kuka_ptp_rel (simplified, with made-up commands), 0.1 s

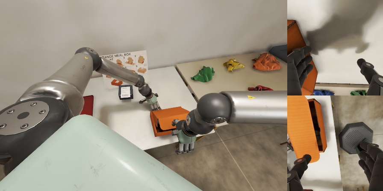R joints 102 14 -107 132 -70 -6 -15, 339 -20 241, 7 6 -100, -75 -66 -9, 108, tips 0 -63 145, 23 61 146, 0 62 146, -23 61 146. L joints 78 44 -121 90 -25 -6 -7, 572 200 44, 28 -32 -90, 76 65 1, 100, tips 0 59 145, 23 -59 146, 0 -59 146, -23 -58 146. Torso joints 843. Base. Head 32 53. Camera 119 40 782, 51 32 -80, 52 -85 0

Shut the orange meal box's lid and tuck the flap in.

R: PTP_REL {A1 -0.26, A2 -1.12, A3 0.11, A4 -3.22, A5 0.03, A6 1.47, A7 -2.04}
R: GRIP(92.2)
R: SET_thumb({thumb_x 0.0, thumb_y 3.7, thumb_z 0.0})
R: SET_index({index_x 0.0, index_y -3.8, index_z 0.0})
R: SET_middle({middle_x 0.0, middle_y -3.8, middle_z 0.0})
R: SET_ring({ring_x 0.0, ring_y -3.8, ring_z 0.0})
L: PTP_REL {A1 -0.05, A2 0.13, A3 0.05, A4 0.36, A5 -0.01, A6 -0.39, A7 0.24}
